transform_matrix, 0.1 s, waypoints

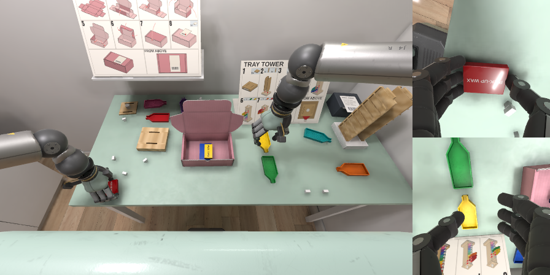R 487 -226 964, 0 0 -100, -1 100 0, 45, tips 0 -33 145, 23 30 146, 0 30 147, -23 30 146. L 339 384 820, -1 0 -100, 96 28 -1, 55, tips 0 42 145, 23 -30 147, 0 -31 146, -23 -30 147. Base. Head 0 56. Camera 125 0 1503, 56 0 -83, 0 -100 0
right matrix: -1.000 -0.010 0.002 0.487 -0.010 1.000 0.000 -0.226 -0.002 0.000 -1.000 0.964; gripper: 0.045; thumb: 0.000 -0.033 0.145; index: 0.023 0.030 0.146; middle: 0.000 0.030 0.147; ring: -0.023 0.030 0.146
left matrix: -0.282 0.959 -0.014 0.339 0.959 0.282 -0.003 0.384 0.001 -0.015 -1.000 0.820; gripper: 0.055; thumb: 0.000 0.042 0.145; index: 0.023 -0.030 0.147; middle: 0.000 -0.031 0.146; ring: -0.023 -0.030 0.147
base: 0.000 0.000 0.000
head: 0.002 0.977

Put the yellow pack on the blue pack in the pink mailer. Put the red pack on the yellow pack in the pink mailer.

right matrix: -1.000 -0.019 -0.002 0.487 -0.019 1.000 -0.003 -0.226 0.002 -0.003 -1.000 0.964; middle: 0.000 0.030 0.146; ring: -0.023 0.030 0.147
left matrix: -0.271 0.962 -0.009 0.346 0.962 0.271 0.000 0.378 0.002 -0.008 -1.000 0.865; gripper: 0.041; thumb: 0.000 0.030 0.144; index: 0.023 -0.023 0.146; middle: 0.000 -0.027 0.146; ring: -0.023 -0.023 0.146
